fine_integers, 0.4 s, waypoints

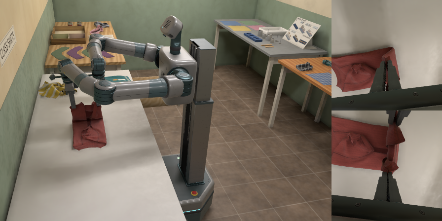R 520 18 929, 5 -11 -99, 2 -99 11, 3. L 664 21 929, -5 -11 -99, 2 -99 11, 7. Base. Camera 555 1692 1805, -23 -84 -49, -97 24 4
51995,1754,92865,30298,305,810,263,66384,2119,92861,30343,325,-792,698,0,0,0

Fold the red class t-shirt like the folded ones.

51991,1803,92874,30275,296,814,472,66359,2143,92857,30320,308,-790,658,-210,8484,-40
